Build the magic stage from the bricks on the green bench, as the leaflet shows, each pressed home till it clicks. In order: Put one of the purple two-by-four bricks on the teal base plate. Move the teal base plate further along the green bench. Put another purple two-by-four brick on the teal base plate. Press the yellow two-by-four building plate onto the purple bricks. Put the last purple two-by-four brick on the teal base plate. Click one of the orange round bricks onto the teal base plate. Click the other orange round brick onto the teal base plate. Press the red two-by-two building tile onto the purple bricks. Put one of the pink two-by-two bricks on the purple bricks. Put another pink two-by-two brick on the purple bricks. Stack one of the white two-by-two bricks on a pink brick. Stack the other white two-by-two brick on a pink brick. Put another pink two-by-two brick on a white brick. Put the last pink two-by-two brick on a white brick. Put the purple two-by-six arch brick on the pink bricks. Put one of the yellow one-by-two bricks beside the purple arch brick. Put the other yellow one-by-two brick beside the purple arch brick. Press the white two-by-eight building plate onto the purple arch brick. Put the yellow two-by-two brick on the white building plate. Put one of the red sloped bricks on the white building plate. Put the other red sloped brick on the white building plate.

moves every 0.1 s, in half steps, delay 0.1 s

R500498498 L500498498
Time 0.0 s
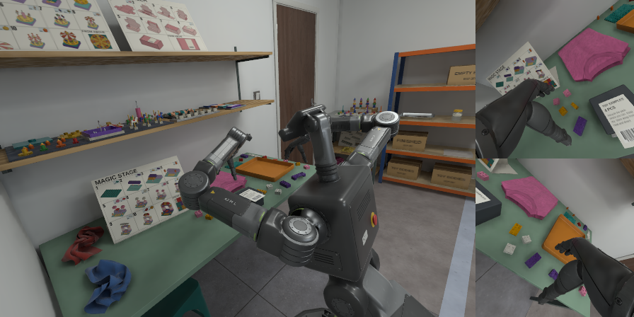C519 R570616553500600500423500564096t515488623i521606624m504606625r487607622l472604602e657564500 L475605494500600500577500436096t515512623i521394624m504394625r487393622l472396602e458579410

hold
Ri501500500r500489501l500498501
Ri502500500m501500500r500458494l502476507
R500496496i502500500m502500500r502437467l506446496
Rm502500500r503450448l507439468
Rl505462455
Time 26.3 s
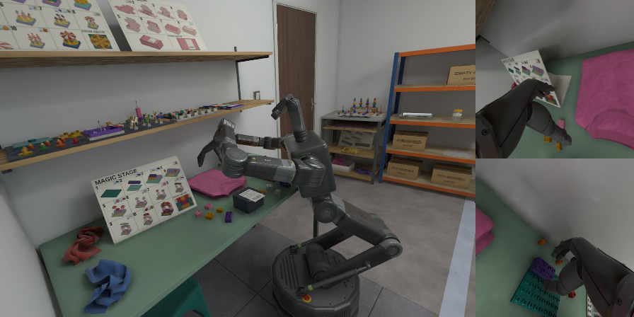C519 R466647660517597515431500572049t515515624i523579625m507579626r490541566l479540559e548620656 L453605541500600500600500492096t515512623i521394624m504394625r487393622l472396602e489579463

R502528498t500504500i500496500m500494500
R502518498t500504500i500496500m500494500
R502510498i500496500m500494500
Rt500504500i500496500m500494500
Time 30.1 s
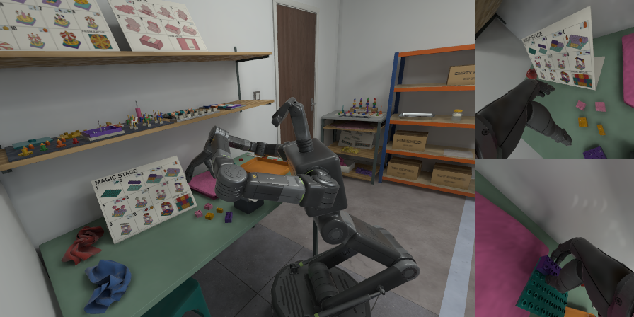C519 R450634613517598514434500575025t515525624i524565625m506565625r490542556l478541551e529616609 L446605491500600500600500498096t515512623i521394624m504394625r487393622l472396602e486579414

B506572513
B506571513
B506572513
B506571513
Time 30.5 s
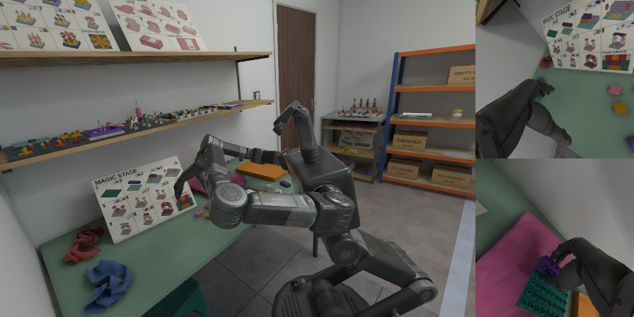C519 R442634577516597515431500572025t515525624i524565625m506565625r490542556l478541551e521616577 L443605455500600500600500502096t515512623i521394624m504394625r487393622l472396602e485579380

B506569513
B506567512
B506564511
B505560511
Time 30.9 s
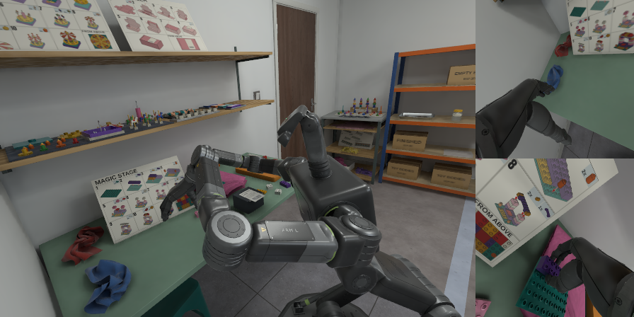C519 R435634542516597516428500569025t515525624i524565625m506565625r490542556l478541551e514616544 L441605419500600500600500505096t515512623i521394624m504394625r487393622l472396602e486579346

B505556510
B505551509
B504546508
B503539507
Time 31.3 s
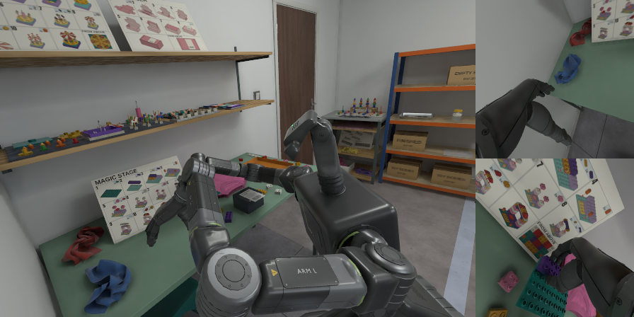C519 R431634512515597516426500567025t515525624i524565625m506565625r490542556l478541551e510616517 L440605390500600500600500508096t515512623i521394624m504394625r487393622l472396602e487579319

B503532506
B502525505
B502518504
B501511502
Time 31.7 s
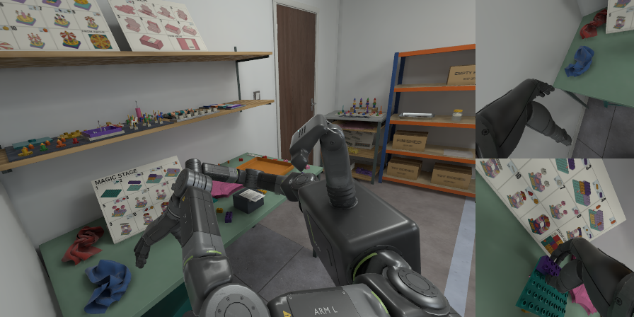C519 R429634495515597517425500566025t515525624i524565625m506565625r490542556l478541551e507616501 L440605372500600500599500510096t515512623i521394624m504394625r487393622l472396602e489579302

hold
hold
B500501500
B500503500
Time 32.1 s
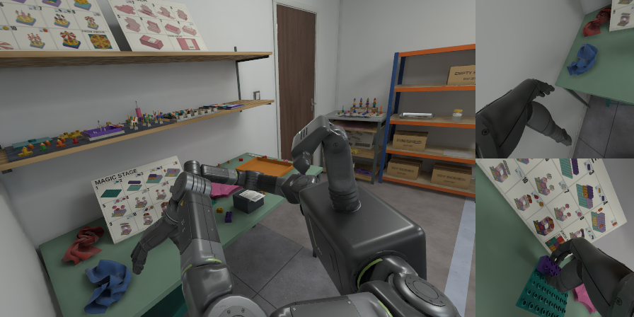C519 R428634492515597517424500565025t515525624i524565625m506565625r490542556l478541551e507616498 L441605369500600500599500511096t515512623i521394624m504394625r487393622l472396602e489579299

B501504501
B501504501
B501505501
B500506501
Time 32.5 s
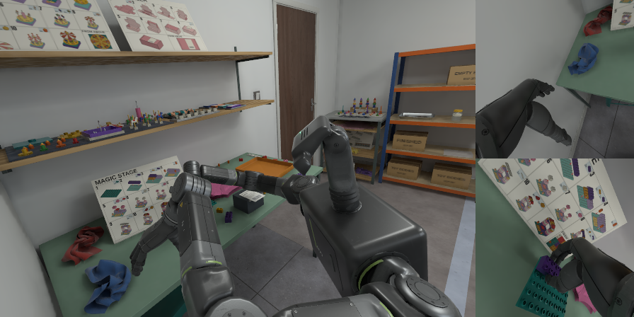C519 R428634490515597517424500565025t515525624i524565625m506565625r490542556l478541551e506616496 L440605367500600500599500511096t515512623i521394624m504394625r487393622l472396602e490579297

B500507501
B501507501
B501508501
B501509502
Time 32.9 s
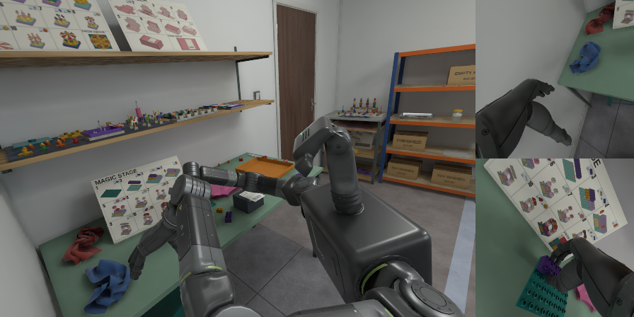C519 R428634487515598517424500565025t515525624i524565625m506565625r490542556l478541551e506616493 L441605365500600500599500511096t515512623i521394624m504394625r487393622l472396602e490579294

B501509502
B501509502
B501510502
B501511502
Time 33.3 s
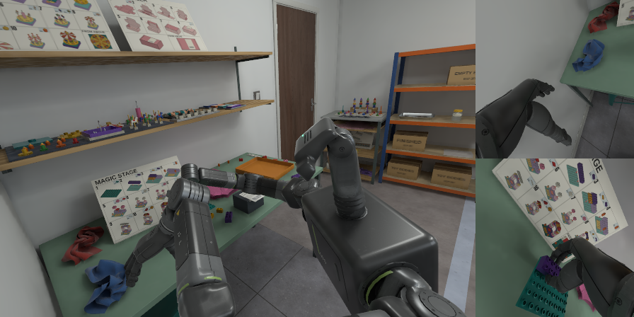C519 R427634482515597517424500565025t515525624i524565625m506565625r490542556l478541551e506616489 L441605360500600500599500512096t515512623i521394624m504394625r487393622l472396602e490579290

B501511502
B501511502
B501510502
B501510502
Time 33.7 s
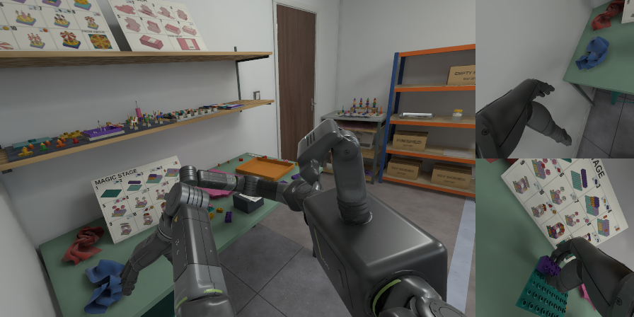C519 R427634476515597517423500564025t515525624i524565625m506565625r490542556l478541551e505616484 L441605354500600500599500512096t515512623i521394624m504394625r487393622l472396602e491579285

B501511502
B501511501
B501510501
B501510502
